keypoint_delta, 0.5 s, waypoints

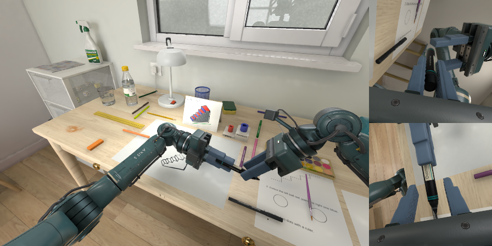R 168 344 275, -62 78 9, 45 26 85, 40. L 124 350 300, 86 11 -50, 15 -99 4, 15. Base. Camera 443, 0 57 82, 100 0 0

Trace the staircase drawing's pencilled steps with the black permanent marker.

R516477508504505517515503512 L485486505507537522508507522 B500500500
